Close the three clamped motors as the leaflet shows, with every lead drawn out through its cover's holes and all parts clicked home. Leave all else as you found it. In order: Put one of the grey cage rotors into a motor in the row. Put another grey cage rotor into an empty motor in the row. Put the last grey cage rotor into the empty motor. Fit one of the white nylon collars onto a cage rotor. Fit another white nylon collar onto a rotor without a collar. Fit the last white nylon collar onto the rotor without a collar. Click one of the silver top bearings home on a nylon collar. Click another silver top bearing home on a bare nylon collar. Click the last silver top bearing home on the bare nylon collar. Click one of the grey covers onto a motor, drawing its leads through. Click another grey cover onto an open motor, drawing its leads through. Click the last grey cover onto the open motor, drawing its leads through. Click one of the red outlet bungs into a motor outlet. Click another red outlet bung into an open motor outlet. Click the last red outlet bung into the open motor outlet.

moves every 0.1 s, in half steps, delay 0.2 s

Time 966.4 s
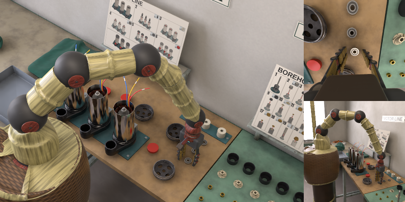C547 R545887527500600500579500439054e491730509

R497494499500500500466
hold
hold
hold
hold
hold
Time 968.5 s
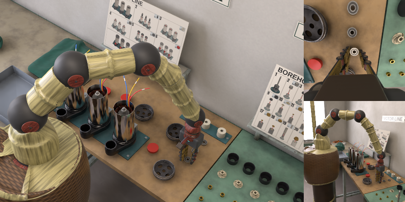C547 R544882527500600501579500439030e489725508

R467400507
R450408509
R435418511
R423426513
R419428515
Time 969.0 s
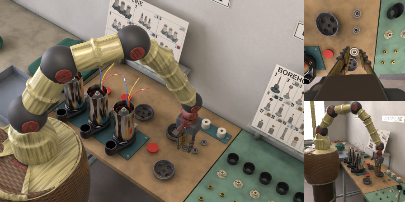C547 R536861528501600501579500439030e477705507

R413430516
R413430516
R411432517
R411434517
R410436520
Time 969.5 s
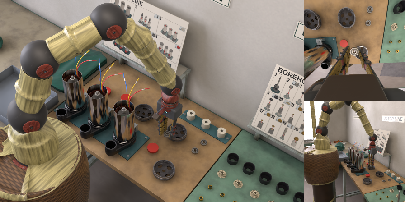C547 R515843532501600500579500439030e458687507

R411438524
R416444526499498503500
R425452526
R439462527
R449470528
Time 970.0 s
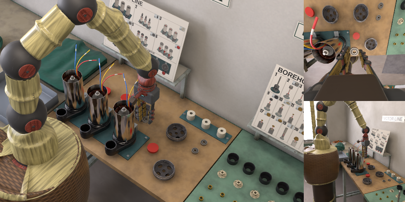C547 R493828538501600500580499440030e439674505

R449472535
R445474544
R447480548
R455492543
R471508530
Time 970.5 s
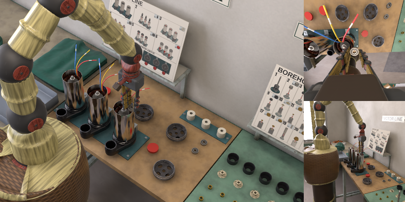C547 R478821548501600500580499439030e429670506

R485522515
R496526505
R499520498
R500508496
R498500497
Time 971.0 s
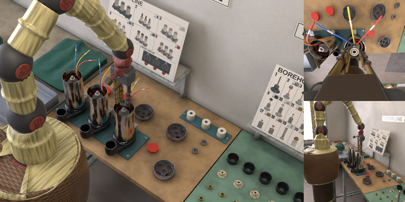C547 R473826554500600500580500440030e430672510

hold
hold
hold
R501498497
R503498496
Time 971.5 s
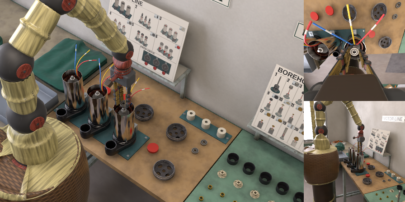C547 R473826554500600500580500440030e430673510

R502500495
R502498495
hold
hold
R499498498
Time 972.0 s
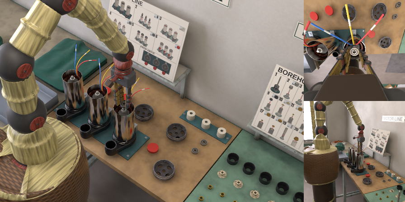C547 R473827553500600500580500440030e431673510

hold
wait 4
R498502497
R498508497
R498514497
R500516496
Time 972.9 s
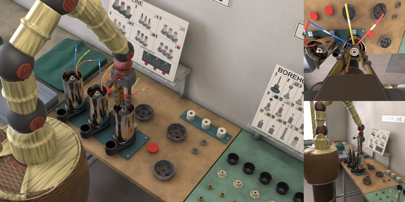C547 R473828553500600500580500440030e431673511

R500518496
R499518498
R499516498
R499512498
R498514497
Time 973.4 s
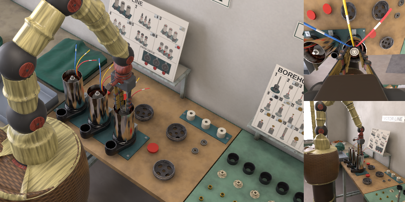C547 R473833553500600500580500440030e434676513

R498520497
R500520496500500500500
hold
R497508495
R497502495
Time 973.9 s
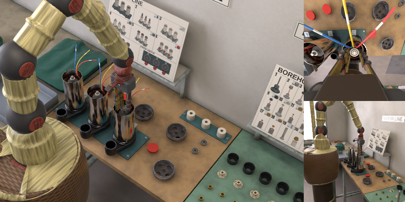C547 R474834553500600501580500440030e435677514

R497496495
R498490497
R498488497
hold
hold
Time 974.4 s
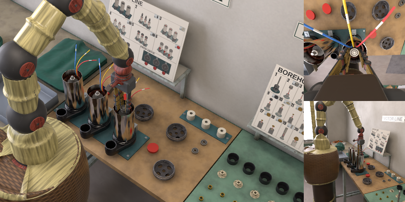C547 R473833553500600500580500440030e434676513

hold
R502502499
R502506499500500500510
R499504498500500500508
hold
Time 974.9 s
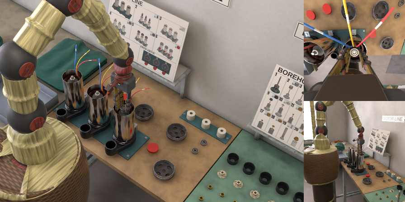C547 R473834553500600500580500440030e434676514

hold
hold
hold
R501496497
R501488497
R501482497
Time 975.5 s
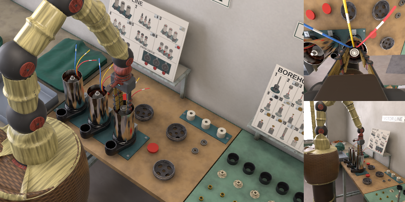C547 R473834553500600500580500440038e434676514

R500478500
R499478498
hold
R501494497
hold
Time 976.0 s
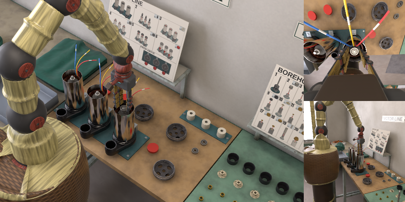C547 R473830553500600500580500440038e432674512

R501496497500500500476
R499496498
hold
hold
hold
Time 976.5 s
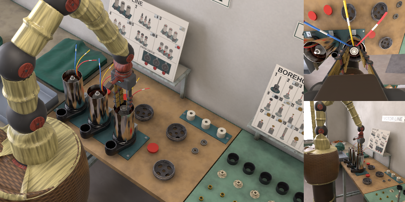C547 R473830553500600500580500440038e432674512

hold
hold
hold
hold
hold
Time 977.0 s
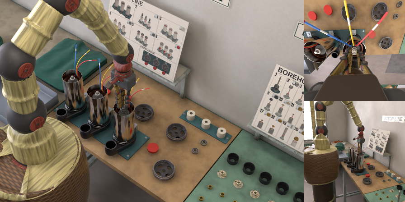C547 R473830553500600500580500440014e432674512

R501502497
R501508497
R498514497
R498512497
R497514495
R497518495
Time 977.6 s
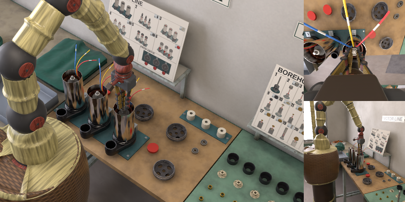C547 R474831553500600500580500440014e433675513

R497520495
hold
hold
R497508495500500500508
R497496495
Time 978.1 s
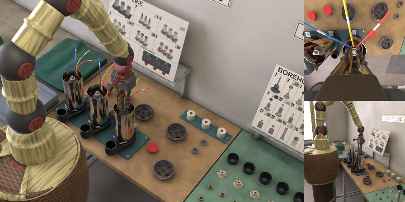C547 R474832553500600500580500440014e434676513

R498472497
R501446497
R502432495
R504438486500500500538
R516454480
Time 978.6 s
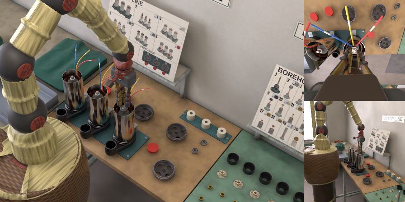C547 R474823553501600501580500440021e428671508

R527474471498502501500
R541498463
R548514459
R549522461
R550522470
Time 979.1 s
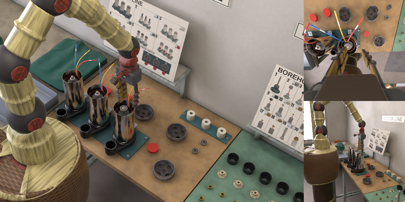C547 R482819546500600500579500439054e430670504

R562530475
R575538479
R587546484
R593548490
R595550493
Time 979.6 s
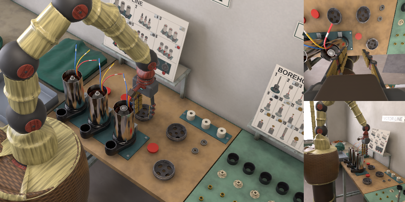C547 R500828540499600500579501439054e445677506

R591548495501502497500
R590548498
R591548500
R590552501
R591552502
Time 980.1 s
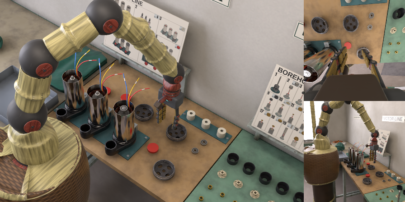C547 R525842539499600500579501438054e465692510

R589554503
R587554504
R574564502
R563570502501502497500
R539576501
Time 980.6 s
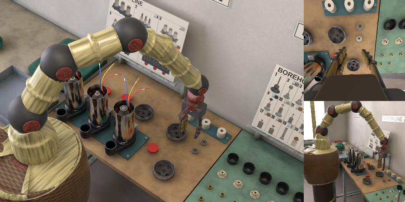C547 R548857539499600500579501438054e483711512

R522570502
R505550502
R501528502
R498510501
hold
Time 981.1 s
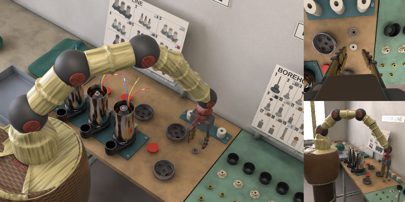C547 R555873540499600500578501438054e490726514

hold
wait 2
R497496502
R495494503
hold
hold
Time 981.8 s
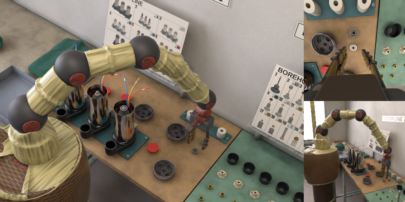C547 R554874540500600500578500438054e490726514

hold
R496504500
R496514500
R492530502
R492538502
R492540502
